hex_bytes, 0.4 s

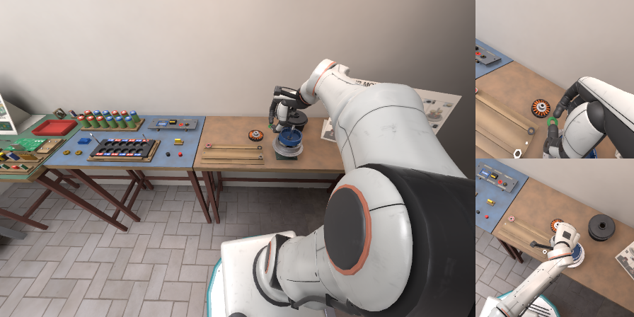R 147 424 552, -22 98 -1, -6 -1 100, 7, tips 25 46 155, 25 84 157, 9 64 89, -14 60 80, -31 60 72. Base. Head -9 49. Camera 1415, 0 75 66, 100 0 0

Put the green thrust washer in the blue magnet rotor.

4EA75E5D1800800800FFF800800800800800800800800800800800800800800800800800800800800
